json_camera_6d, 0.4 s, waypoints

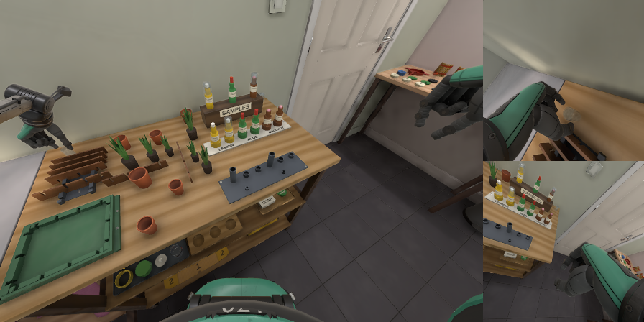R 370 -68 314, 0 66 75, -18 -74 65, 10, tips 15 29 125, 15 65 125, 6 43 74, -10 40 66, -21 39 59. L -659 -54 590, 0 66 75, 99 9 -8, 27, tips 15 -18 124, 15 -76 126, 6 -43 74, -10 -40 66, -22 -39 60. Base. Head 0 42. Camera 463, 0 -66 -75
{"right": {"position": [0.370, -0.068, 0.314], "rotation": [-0.984, 0.132, -0.117, -0.176, -0.738, 0.651], "gripper": 0.010, "thumb": [0.015, 0.029, 0.125], "index": [0.015, 0.065, 0.125], "middle": [0.006, 0.043, 0.074], "ring": [-0.010, 0.040, 0.066], "little": [-0.021, 0.039, 0.059]}, "left": {"position": [-0.659, -0.054, 0.590], "rotation": [0.116, -0.743, 0.659, 0.993, 0.088, -0.076], "gripper": 0.027, "thumb": [0.015, -0.018, 0.124], "index": [0.015, -0.076, 0.126], "middle": [0.006, -0.043, 0.074], "ring": [-0.010, -0.040, 0.066], "little": [-0.022, -0.039, 0.060]}, "base": [0.000, 0.000, 0.000], "head": [0.000, 0.733]}

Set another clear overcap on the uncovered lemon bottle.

{"right": {"position": [0.370, -0.068, 0.314], "rotation": [-0.984, 0.132, -0.117, -0.176, -0.739, 0.650], "gripper": 0.010, "thumb": [0.015, 0.029, 0.125], "index": [0.015, 0.064, 0.125], "middle": [0.006, 0.044, 0.074], "ring": [-0.010, 0.040, 0.066], "little": [-0.022, 0.040, 0.059]}, "left": {"position": [-0.660, -0.045, 0.600], "rotation": [0.116, -0.743, 0.659, 0.993, 0.088, -0.075], "gripper": 0.027, "thumb": [0.015, -0.018, 0.124], "index": [0.015, -0.076, 0.126], "middle": [0.006, -0.043, 0.074], "ring": [-0.010, -0.040, 0.066], "little": [-0.021, -0.039, 0.060]}, "base": [0.000, 0.000, 0.000], "head": [0.000, 0.733]}
